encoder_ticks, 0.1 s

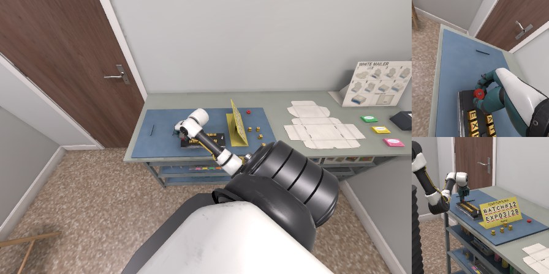R joints 4 21 107 26 -74 -5, 462 -305 919, -1 1 -100, 98 21 -1, 21, tips 15 30 124, 24 65 125, 7 67 125, -9 40 59, -21 40 53. Torso joints 453. Base. Head -46 53. Camera 42 -58 1548, 42 -43 -80, -72 -70 0
2097,2290,3268,2350,1208,1991,21,15,30,124,24,65,125,7,67,125,-9,40,59,-21,40,53,453,0,0,2048,1527,2648

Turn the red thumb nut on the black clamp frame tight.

2105,2158,3257,2029,1179,2266,6,16,43,120,23,59,123,6,60,123,-10,41,57,-21,40,52,453,0,0,2048,1527,2648
